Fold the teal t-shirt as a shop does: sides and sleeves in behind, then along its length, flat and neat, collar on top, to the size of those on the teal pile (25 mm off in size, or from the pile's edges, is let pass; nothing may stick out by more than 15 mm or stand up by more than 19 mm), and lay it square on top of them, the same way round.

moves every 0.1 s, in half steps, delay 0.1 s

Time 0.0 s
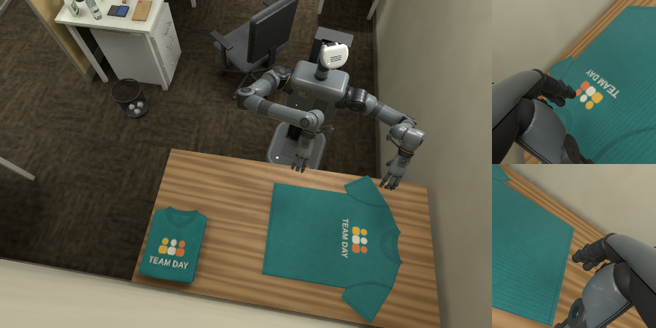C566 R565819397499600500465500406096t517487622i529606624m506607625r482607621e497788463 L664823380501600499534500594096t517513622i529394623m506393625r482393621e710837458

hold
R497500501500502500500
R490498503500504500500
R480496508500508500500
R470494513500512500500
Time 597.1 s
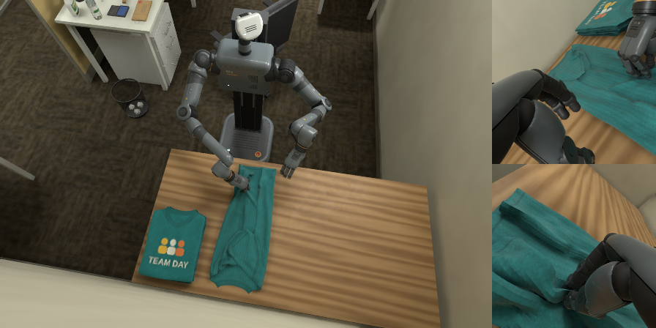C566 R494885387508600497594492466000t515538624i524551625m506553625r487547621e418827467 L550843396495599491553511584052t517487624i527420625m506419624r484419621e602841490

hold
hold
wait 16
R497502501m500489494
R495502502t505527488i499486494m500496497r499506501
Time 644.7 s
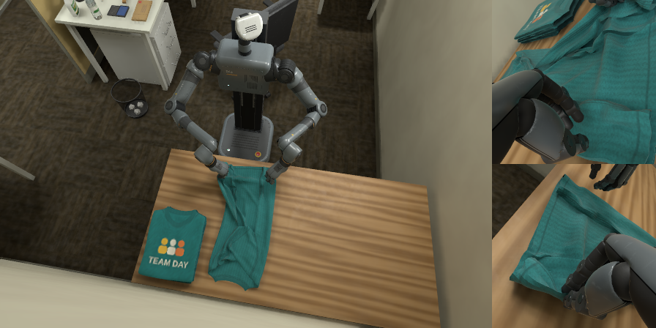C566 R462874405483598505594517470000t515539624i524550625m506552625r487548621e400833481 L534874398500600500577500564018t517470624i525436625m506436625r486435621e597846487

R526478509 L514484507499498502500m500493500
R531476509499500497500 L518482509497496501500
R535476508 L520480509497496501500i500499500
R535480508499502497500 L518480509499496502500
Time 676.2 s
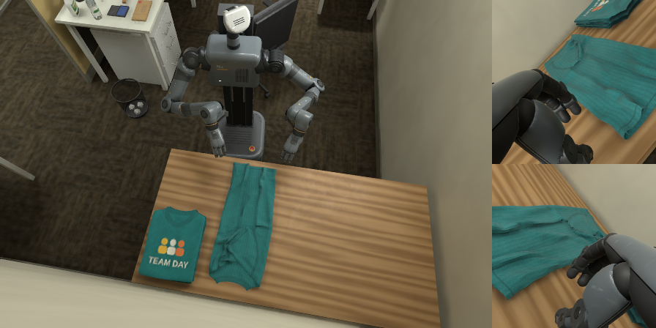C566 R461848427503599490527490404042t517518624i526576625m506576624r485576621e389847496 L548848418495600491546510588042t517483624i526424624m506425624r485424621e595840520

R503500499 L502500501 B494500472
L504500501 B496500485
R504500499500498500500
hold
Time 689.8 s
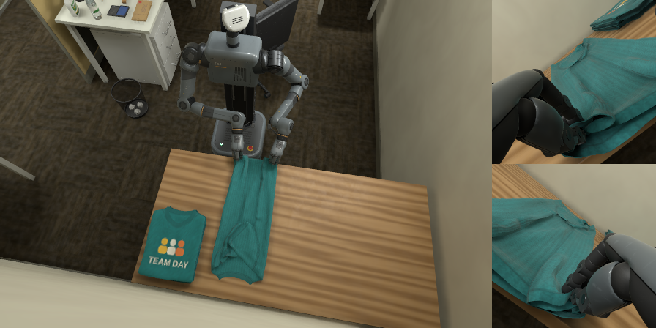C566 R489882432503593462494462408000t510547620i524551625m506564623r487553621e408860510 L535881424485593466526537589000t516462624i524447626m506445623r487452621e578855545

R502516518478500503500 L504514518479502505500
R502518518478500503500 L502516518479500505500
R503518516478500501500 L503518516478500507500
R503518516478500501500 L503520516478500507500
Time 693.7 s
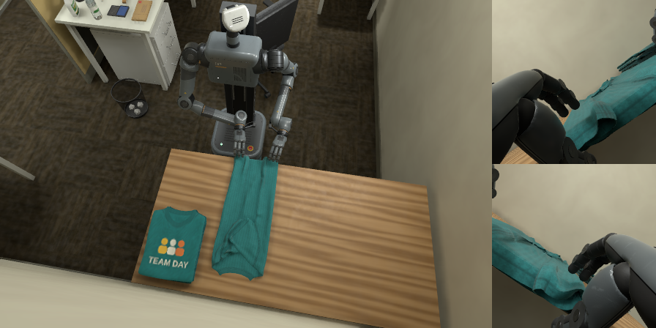C566 R490889442499566425496425434061t517508624i527585625m506585625r484585621e406863516 L536889434475566429519575564061t517492624i527415624m506414624r484415621e565855568

R501510515484500503500 L503512516484498503500
R502510511484500503500 L500512511484500503500
R502510505484500503500e509498493 L501512504484500503500
R500512500487500502500e510496491 L500512500486500504500
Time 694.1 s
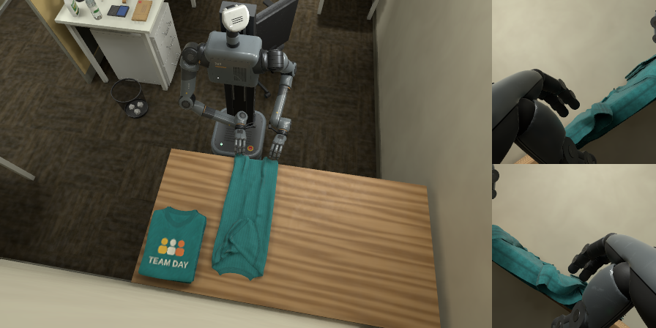C566 R491891445498557418497418443061t517508624i527585625m506585625r484585621e407864517 L537891437474557422517582555061t517492624i527415624m506414624r484415621e563854570

R499512497487500502500 L499512497489500502500
R498510495489500502500 L497510497489500500500
R499510496491500501500 L498508495491500501500
R499508496496500501500 L499506496493500502500
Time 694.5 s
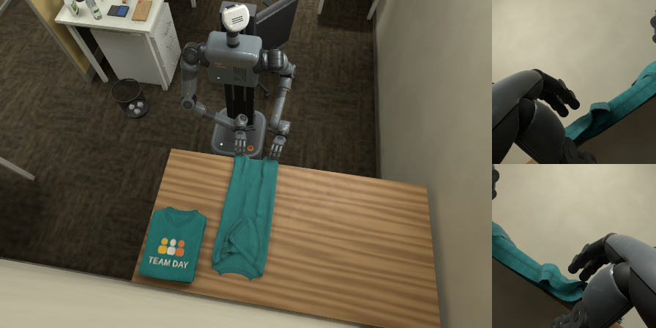C566 R491893444497549413498413451061t517508624i527585625m506585625r484585621e410863515 L537893436473549417515587547061t517492624i527415624m506414624r484415621e561856567

R499504496497500501500 L501506496
L499502497
hold
hold
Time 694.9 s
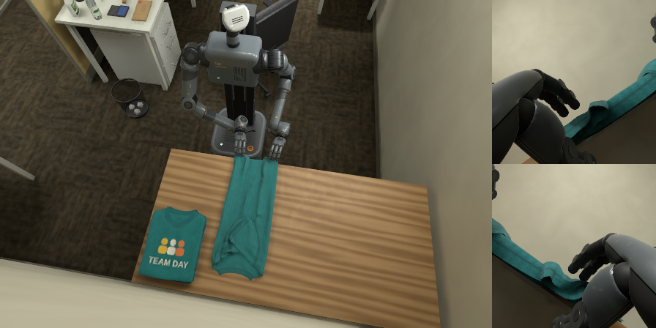C566 R491894443497547412499412453061t517508624i527585625m506585625r484585621e411863515 L536894436473547416515588545061t517492624i527415624m506414624r484415621e561857566

hold
R499500497 L501500496
R498500493 L499500491
R497498484 L496500486
R495496479 L496500482
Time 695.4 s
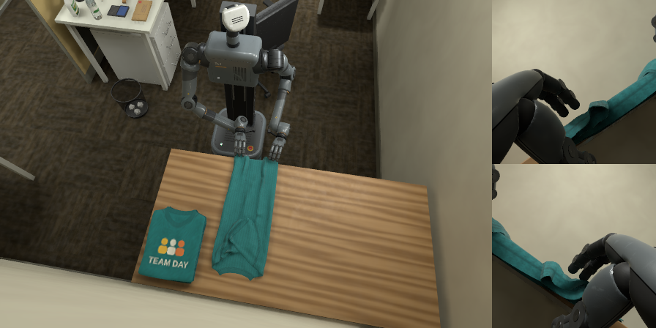C566 R491894442497547412499412453061t517508624i527585625m506585625r484585621e411863514 L536894434473547416515588545061t517492624i527415624m506414624r484415621e561858565

R495496479 L497498480
R495494477 L497496478
R497494478 L497496478
R497494480 L495496479
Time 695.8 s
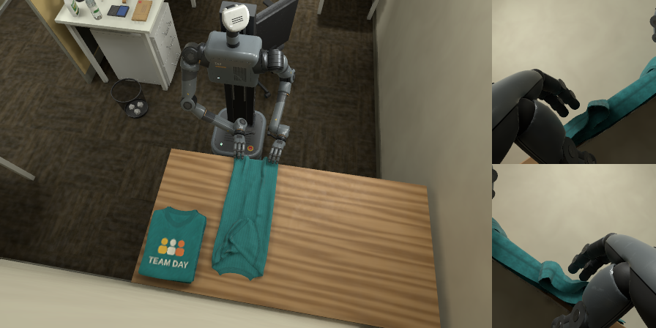C566 R490893437496547412499412453061t517508624i527585625m506585625r484585621e410862513 L536893430473547416515588545061t517492624i527415624m506414624r484415621e561860562

R497496484 L496496486
R497498490 L499496491
R499498496
L499500497
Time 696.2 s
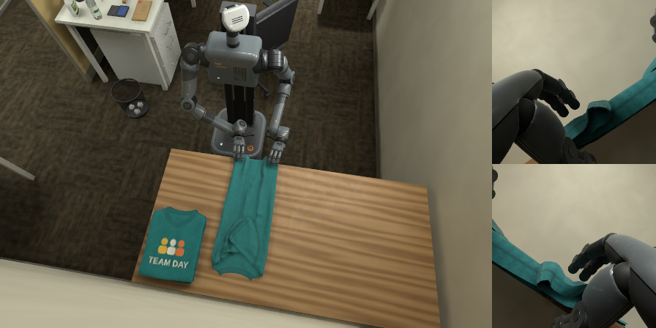C566 R489893434497547412499412453061t517508624i527585625m506585625r484585621e410861511 L535892427473547416515588545061t517492624i527415624m506414624r484415621e560861559

hold
hold
Rt500504500i500499500m500497500r500497500 Lt500496500i500503500m500503500r500503500
Rt500510500i499493500m500492500r501492500 L499498502t500491500i499509500m500508500r501508500
R499498502499500497500t500513500i499490500m500488500r501488500 L499496502t500487500i499512500m500512500r501512500
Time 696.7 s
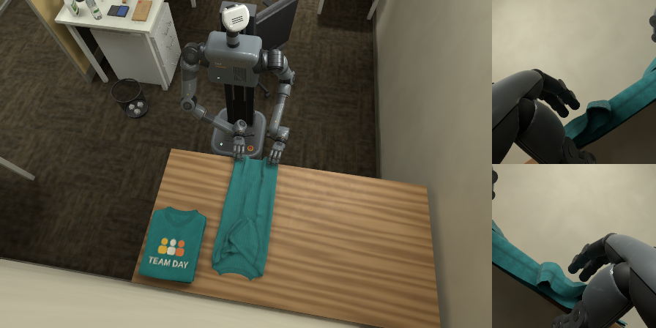C566 R489892434497547412499412453058t517510624i527584625m506584625r484584621e410861511 L535892426473547416515588545057t517490624i527417624m506416624r484416621e560861559

R499494502i499489500m500493500r500495500 L500494500t500497500i500501500m500501500r500505500
R499492502t500503500i500495500m500495500r500495500 L502494501t501488498i500506499m500503499r500505500
R499490502t500498500m500499500r500497500 L501492503497502501500t500498500i500503500m500504500
R501490503t500510498i499493498m500496499r501492500 L501490503t500498500m500504500
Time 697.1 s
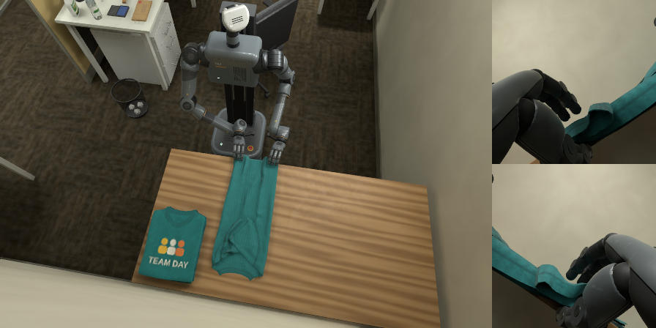C566 R489891435497547412498412453038t517520624i526574625m506574625r485574621e410861511 L535891427473547416515588545038t517478623i526426624m506423624r485426621e560861559

R501490504t501521495i499486497m500493498 L501490504500500500500t500502501i500499501m500500501r500502500
R500490506t502522495i499486497m500492498r500495500 L501490504t501488498i500506499m500502500r500504500
R500490506t501511498i499493499r500495500 L500490506t500499500i500501500m500502500r500500499
R501492504t500501500i500499500m500497500r500495500 L502492507t500495499i500504499r500503500
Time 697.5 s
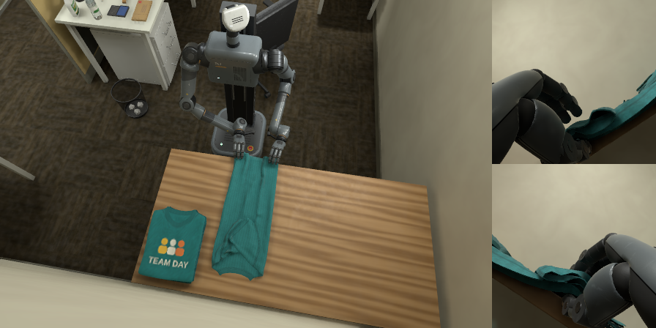C566 R489889436497547412498412453010t518538620i525560622m506567623r486567621e409861512 L535889428473547416514588544029t517474623i526430624m506427624r485429621e561860560

R501494504t499495502i500501501m500498501r500495500 L502492507t499506501i500498501r500498500
R501496504t499494502i500502501r500496500 L501494504
R501498503t499493502i500502501m500500501r500497500 L499496502
Rt500496502i500501501m500499501r500497500
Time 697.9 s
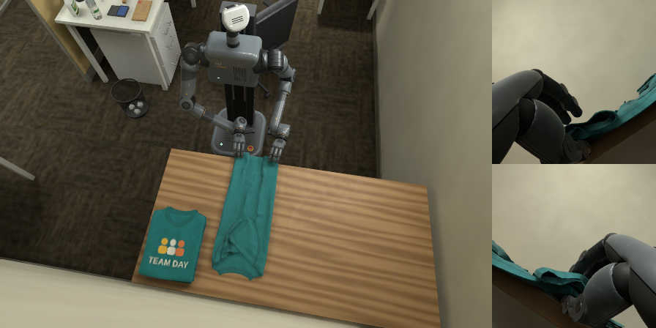C566 R489888437497547412498412453013t517534622i525562623m506564624r486561621e409861512 L535888429473547416514588544033t517478624i526428625m506428624r485428621e561859562

Rt500497501
Rr500498500
Ri500499500m500499500r500498500
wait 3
Rt500502500i500499500m500499500 Lt500495500i499506500m500503501r500504500
Rt501507498i500496499m500498499 Lt500494500i499507500m500504501r500505500
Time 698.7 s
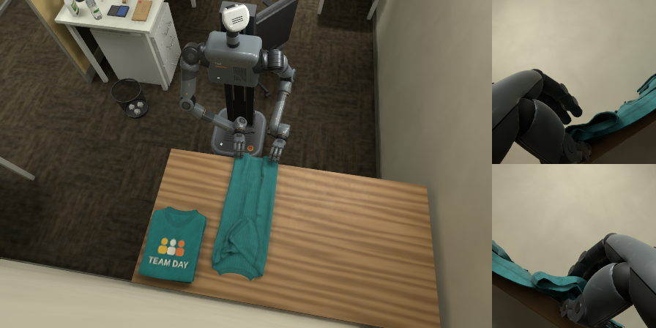C566 R490888437497547412498412453016t517530623i525562624m506563625r487557621e409861512 L535888429473547416514588544034t516479624i526428625m506428624r485428621e561859562

Rt501512497i499493498m500496499 Lt500494500i499507499m500505500r500505500
Rt501513497i499493498m500496499r500499500 Lt500495500i499507500m500506500r500505500
Rm500497499 Lt500496500i499506500m500506500r500505500
Rt501507498i500495499m500497499r500498500 Lt500496500i499506500m500506500r500505500
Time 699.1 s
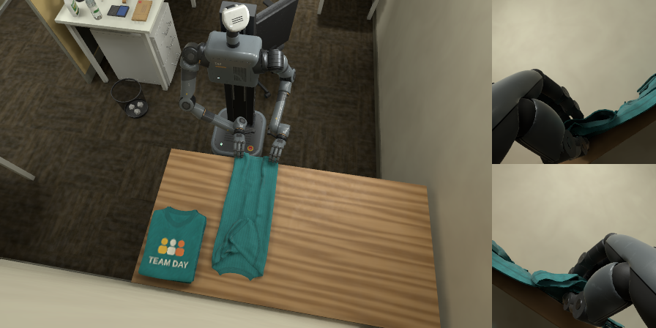C566 R489888437497547412498412453003t518539621i524557623m506560624r487557621e409861512 L535888429473547416514588544019t517471624i525438625m506434625r486434621e561859562

Rt501507497m500496499r500498500 Lt500495500i499507500m500506500r500505500
Ri499494498r500498500 Lt500495500i499506500m500506500r500505500
Rt501508497 Lt500495500i499507500m500506500r500505500
Rr500499500 Lt500495500i499507499m500506500r500505500
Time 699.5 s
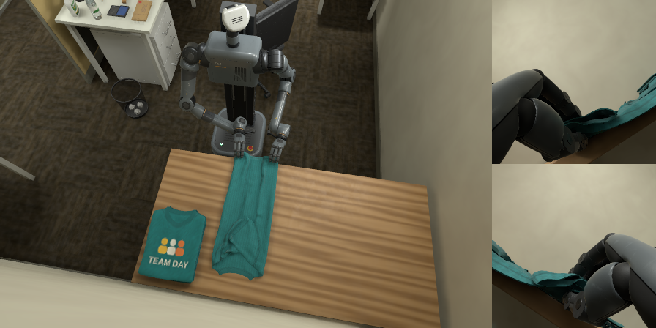C566 R490888437497547412498412453002t518539621i524556623m506558624r487555621e409861512 L535888429473547416514588544007t517466624i524445625m506442625r486441621e561859562

Rm500497499 Lt500494499i499507498m500506499r500505500
Lt500492499m500507499r500505500
Ri500494498 Lt500496499i500503499m500507499r500506500
Lt501493498i500505498m500503498r501507500
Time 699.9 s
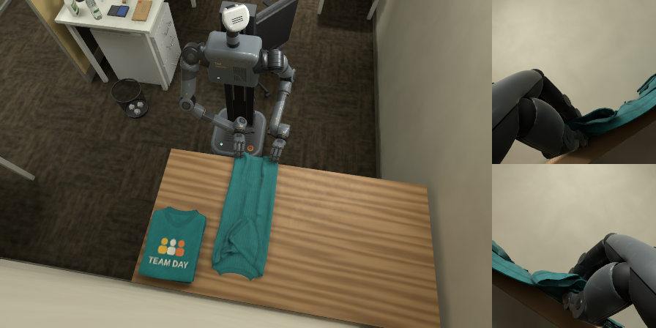C566 R489888437497547412498412453002t518539621i524556623m506558624r487554621e409861512 L535888429473547416514588544003t516466625i524447626m506447626r487447621e561859562

Lt502479493i499513495m500506496
Lt504467486i498520491m500509494
Lt505462482i498524489m500512494
hold
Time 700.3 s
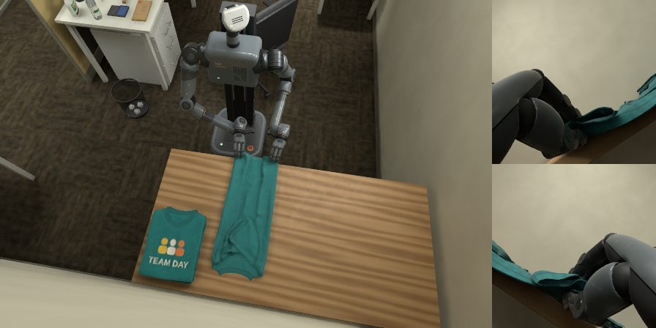C566 R489888437497547412498412453002t518539621i524556624m506558624r487554621e409861512 L535888429473547416514588544001t516465624i524447626m506447625r487452621e561859562

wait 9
R502498501
L501500498
hold
hold
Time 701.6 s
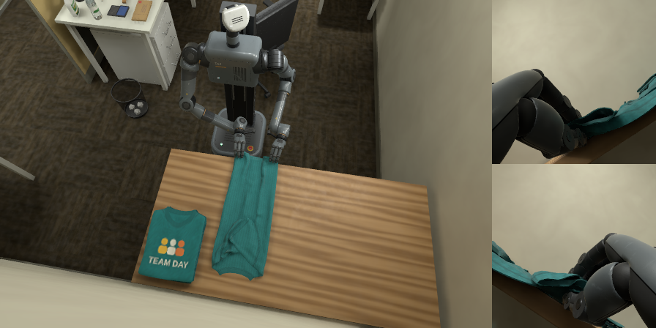C566 R490887437497547412498412453002t518539621i524556624m506558624r487554621e409861512 L535888429473547416514588544001t516465624i524448625m506447626r487452622e561859562

hold
R499496502504498501500 L500496500503500499500
R498492499506498500500 L500490500504500499500
R497484497509500499500 L501482498509500499500
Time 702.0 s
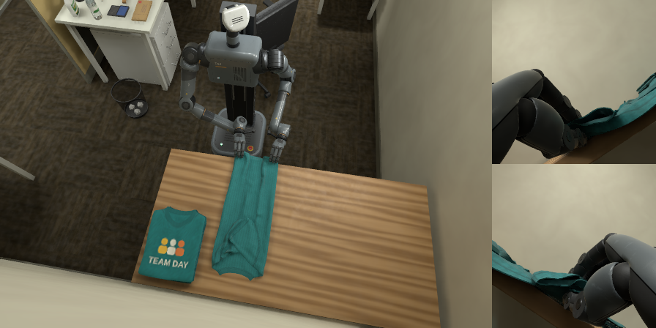C566 R490887437498548412499412452002t518539621i524556624m506558624r487554621e408861512 L535887429473548416515588545001t516465624i524448625m506447626r487452622e561859562

R499478497513500498500e489496496 L502478494513500498500
R498474495516500497500e487494495 L503474492516500497500
R496472492516500497500 L501470492517500495500
R496470492518500498500r500499500 L499470491518500496500
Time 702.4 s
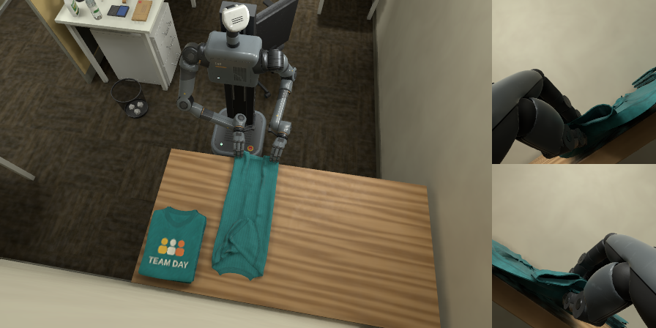C566 R489882436498557418497418443002t518539621i524556624m506558624r487554621e405860511 L536882427474556422516583554001t516465624i524448625m506447626r487452622e563858563

R496472492518500498500 L499470491518500496500
R497472490518500498500 L500470489517500495500
R498472489517500500500 L500472487517500495500
R498476489515500499500 L500474487516500497500
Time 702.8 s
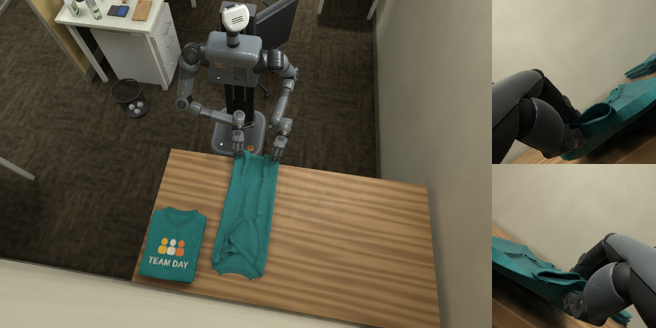C566 R488877434499568426496426432002t518539621i524556623m506558624r487553621e403860511 L535876426476567430519574565001t516465624i524448625m506448626r487452622e565857562

R498478489513500498500 L500478489514500496500
R499482491510498497500 L498484493510500497500
R499488496507498498500 L498490495507500498500
L499494497
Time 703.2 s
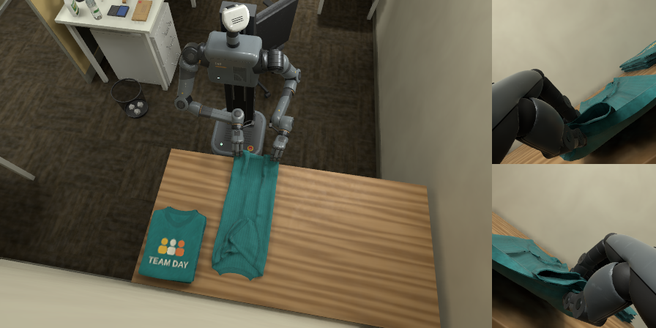C566 R488873432501574433496433426002t518538621i524556623m506558624r487553621e403859511 L535873424477574437520567571001t516465624i524448625m506448625r487452622e569857558

hold
hold
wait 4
R499494497502500501500 L501496498503500499500
R498488495506500500500 L499488496505500498500
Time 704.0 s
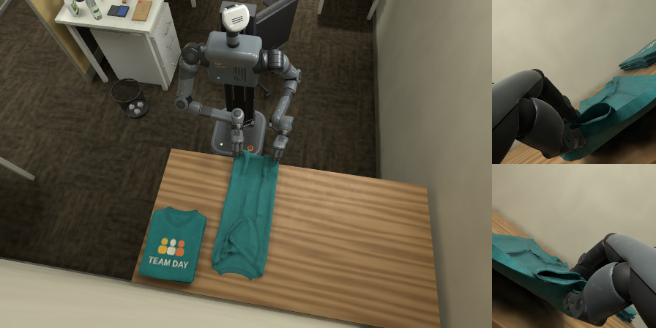C566 R488873432501575433496433426002t518538621i524556623m506558624r487553621e403859511 L535872423477574437520567572001t516465624i524448625m506448625r487452622e569857558

R500478489511502498500e505494487 L498478489510502497500
R498468482516502497500 L498470482516502497500
R496458475520500498500t501509497 L496462475521500495500
R494454470524500498500 L494456470524500493500
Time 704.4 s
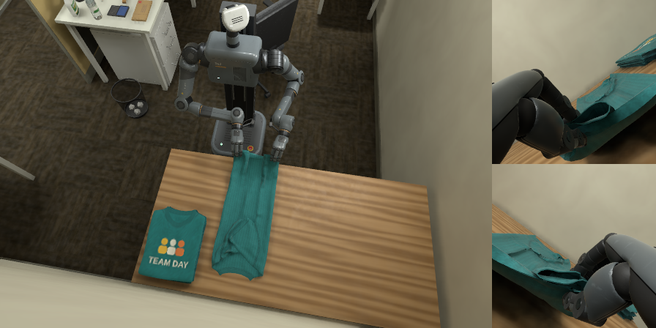C566 R488868430501579439495439421002t518538621i524556623m506557624r487553621e404858508 L535868421478579443522561576001t516465624i524449625m506448625r487452622e574856552

R495454466526502499500 L493454466524500493500
R494454462526502499500m500497499 L494454462524500493500
R493456459524500498500t501511497i499493498 L493458459525502494500
R492458457524500498500t501510497e523474459 L492460457525502494500
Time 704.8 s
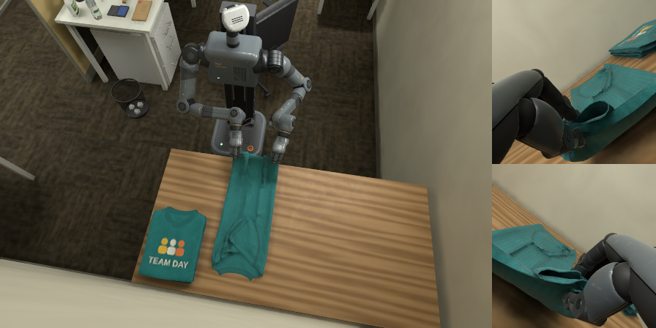C566 R486859423502589455493455411002t518538622i524556623m506557624r487553621e409856502 L534859415482589458524546586000t516465624i524449625m506448625r487452622e582853534

R493460455525500496500t501511496m500496499e517464453 L491460454524500493500
R491462452523500495500t501512496i499492497r500499500e507450445 L490462450524500493500
R491464448522500497500t501516494i499490496m500495498e502442446 L490466445522500493500
R488466445522500497500t502519492i499488495m500494497e502436448 L490468445521500495500
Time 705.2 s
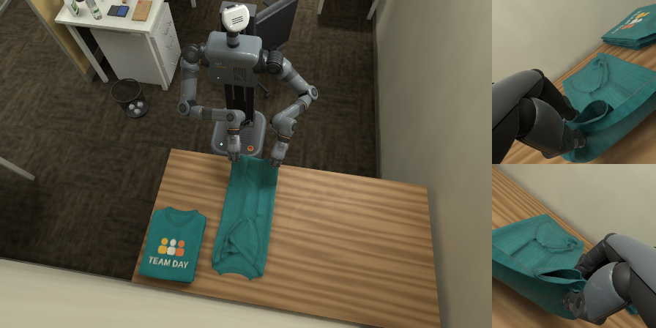C566 R485851413504596472493473404002t517538622i524556624m506557624r487553621e413848492 L532850405486596475526528592000t516465624i524449625m506448625r487452622e587846512

R488470449518500496500t503522490i499486494m500493497r500499500e505446457 L488472449518500496500
R489476458514500496500t503525489i499485494m500492497 L490478456514500496500
R494484470511500500500t503524489m500493497 L494484470510500497500
R497490484506500500500t502521491i499487495 L497490484507500498500
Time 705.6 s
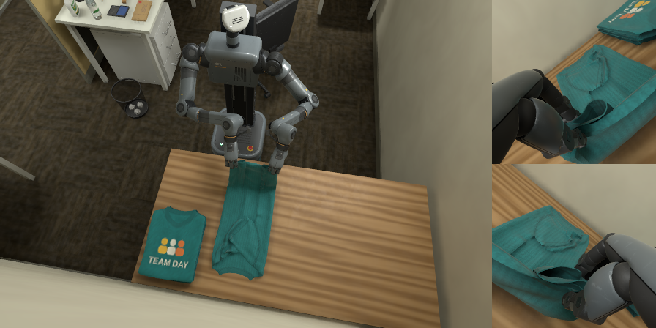C566 R483845403506599486492487401001t517539622i524555624m506556624r487552621e414836483 L530845394490599489526514595000t516465624i524449625m506448625r487452622e584839493

R498494493t501514495i499490497m500495498r500499500 L498496493
Rt501512496i499492497m500496499
hold
Ri499491497m500495499r500499500
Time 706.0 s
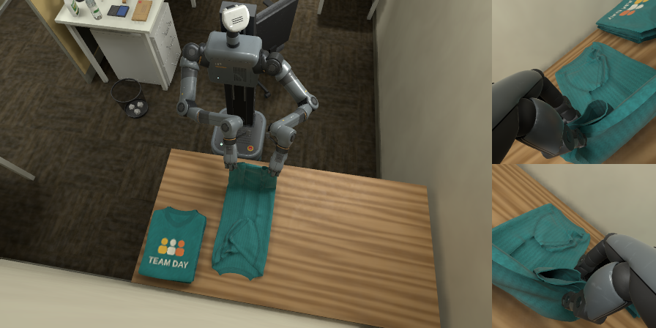C566 R482843400506599489492490401001t517538623i524555624m506556624r487551621e416834482 L530843392490599492526510596000t516465624i524449625m506448625r487452622e583837490

Rm500495498
hold
Rt501514495
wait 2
R500494494e498488495 L500494494
R498488487502500501500e496476488 L499488485503502499500
R498480476504500499500e497462480 L496480475
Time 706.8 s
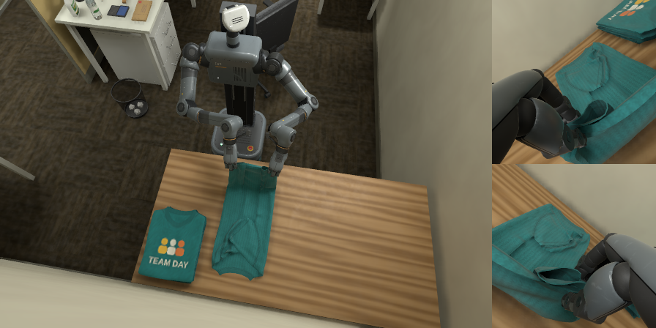C566 R482843400506599489492489401001t517537623i524555625m506555624r487550621e415834481 L530843392490599492526511596000t516465624i524449625m506448625r487452622e583837489

R497474467504500499500e505460479 L497474467504500499500
R496468463504500499500t501516494i499491496m500495498e514460479 L496470463505500498500
R498468463505500498500t501514495i499492497m500496498e517464483 L497468461505500498500
R498468463504498499500e513456481 L496468463
